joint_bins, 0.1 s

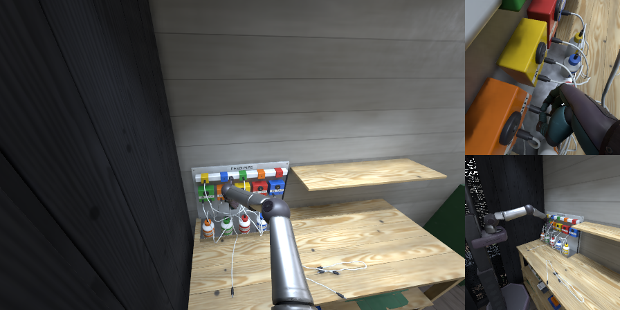R joints 10 80 47 48 105 -53 -36, 804 69 230, 48 44 -76, 0 -87 -50, 0, tips 17 38 106, 19 54 109, 7 45 63, -10 42 56, -22 41 51. Torso joints 917. Base. Camera 32 142 1011, 87 -11 -47, -13 -99 0

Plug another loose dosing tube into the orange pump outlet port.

127 130 128 124 129 127 126 0 128 128 128 128 128 128 128 128 128 128 128 128 128 128 128 128 128 128 128
